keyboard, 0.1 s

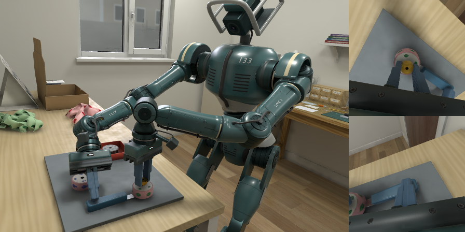R -179 423 582, 32 62 -72, -91 0 -40, 0. L -61 409 653, 0 100 0, -57 0 -82, 24. Base. Camera 1272, 2 31 95, 100 -8 0

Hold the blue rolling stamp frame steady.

L> x24
